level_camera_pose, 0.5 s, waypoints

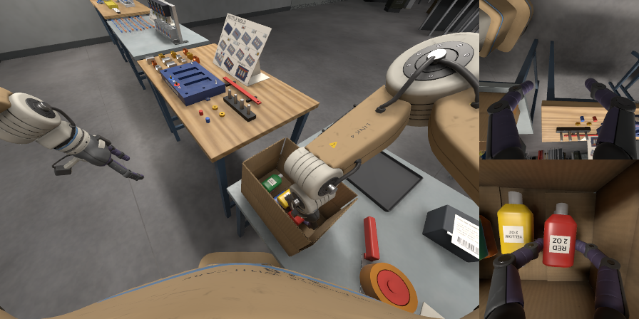R 200 536 183, 21 97 13, 56 -1 -83, 41, tips 0 -28 146, 0 29 146. L -330 401 283, 19 95 24, -71 -4 70, 80, tips 0 48 146, 0 -48 147. Base. Head 0 52. Camera 591, 0 79 61, 100 0 0
R550634296521597513556499417041t500500500i500500500 L417600321519595524429496570080t500500500i500500500 B500500500 E500500

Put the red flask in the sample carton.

R550634296521597513556499417054t500494500i500507500 L417600321519595524429497570080 E499500
